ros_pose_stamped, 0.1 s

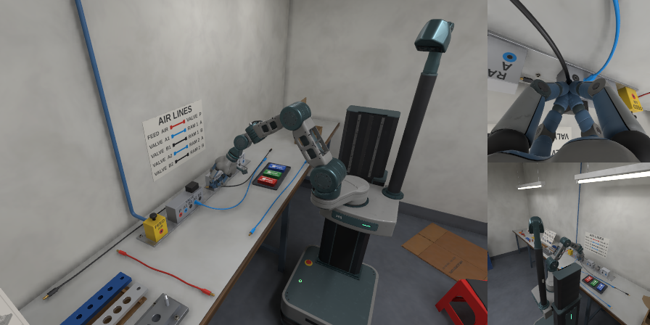R 269 -602 119, 31 -47 -83, 91 -12 41, 1, tips 0 -12 160, 14 0 159, 0 7 158, -8 0 158. Base. Camera 1150 93 822, -76 -45 -47, -51 86 -1
pose: {position: {x: 0.2693, y: -0.6015, z: 0.1186}, orientation: {x: 0.746, y: 0.597, z: -0.028, w: 0.294}}
gripper: {position: 0.0006}
thumb: {thumb_x: 0.0000, thumb_y: -0.0124, thumb_z: 0.1596}
index: {index_x: 0.0141, index_y: 0.0000, index_z: 0.1595}
middle: {middle_x: 0.0000, middle_y: 0.0072, middle_z: 0.1581}
ring: {ring_x: -0.0084, ring_y: 0.0000, ring_z: 0.1580}
base: {forward: 0.0000, left: 0.0000, turn_left: 0.000}

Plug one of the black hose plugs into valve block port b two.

pose: {position: {x: 0.2784, y: -0.5992, z: 0.1194}, orientation: {x: 0.796, y: 0.530, z: -0.055, w: 0.286}}
gripper: {position: 0.0000}
thumb: {thumb_x: 0.0000, thumb_y: 0.0279, thumb_z: 0.1279}
index: {index_x: -0.0390, index_y: 0.0000, index_z: 0.1085}
middle: {middle_x: 0.0000, middle_y: -0.0417, middle_z: 0.1081}
ring: {ring_x: 0.0403, ring_y: 0.0000, ring_z: 0.1088}
